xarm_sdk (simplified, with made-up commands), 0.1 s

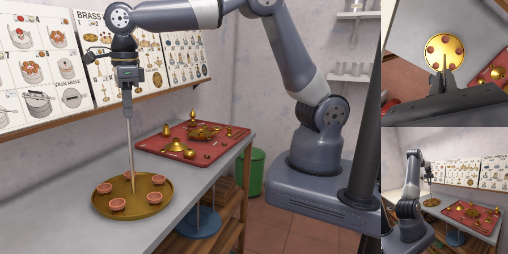R 483 350 251, 1 1 -100, 78 -62 0, 12. Base. Camera 1 829 427, 49 -81 -31, -85 -52 0
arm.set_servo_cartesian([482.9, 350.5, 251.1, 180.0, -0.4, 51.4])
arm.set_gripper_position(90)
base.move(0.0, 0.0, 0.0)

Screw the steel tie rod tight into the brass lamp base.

arm.set_servo_cartesian([482.8, 351.2, 250.1, 180.0, -0.4, 51.9])
arm.set_gripper_position(206)
